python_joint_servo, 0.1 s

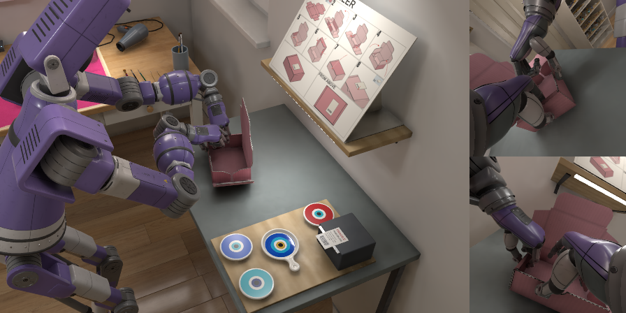R joints 69 7 -80 93 -12 -87 100, 529 88 865, 39 15 -91, 89 -29 34, 43, tips 15 6 124, 15 84 125, 6 44 74, -10 40 66. L joints 70 18 -24 48 78 -89 -104, 567 132 830, 14 -22 -97, 24 95 -18, 0, tips 15 -37 123, 16 -55 124, 6 -45 59, -10 -44 55. Torso joints 450. Base. Camera 45 -1029 1891, 33 67 -66, 90 -44 0
right.servo_j([1.212, 0.129, -1.392, 1.620, -0.205, -1.512, 1.744])
right.gripper.move(0.043)
right.move_thumb(0.015, 0.006, 0.124)
right.move_index(0.015, 0.084, 0.125)
right.move_middle(0.006, 0.044, 0.074)
right.move_ring(-0.010, 0.040, 0.066)
left.servo_j([1.228, 0.318, -0.418, 0.834, 1.362, -1.545, -1.810])
left.gripper.move(0.000)
left.move_thumb(0.015, -0.037, 0.123)
left.move_index(0.016, -0.055, 0.124)
left.move_middle(0.006, -0.045, 0.059)
left.move_ring(-0.010, -0.044, 0.055)
torso.move(0.450)
base.move(0.000, 0.000, 0.000)

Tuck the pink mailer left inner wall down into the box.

right.servo_j([1.218, 0.127, -1.389, 1.600, -0.206, -1.501, 1.743])
right.gripper.move(0.027)
right.move_thumb(0.015, 0.021, 0.124)
right.move_middle(0.006, 0.044, 0.075)
right.move_ring(-0.010, 0.040, 0.065)
left.servo_j([1.246, 0.295, -0.429, 0.732, 1.347, -1.525, -1.864])
left.move_thumb(0.016, -0.048, 0.119)
left.move_index(0.018, -0.045, 0.120)
left.move_middle(0.006, -0.045, 0.063)
torso.move(0.449)
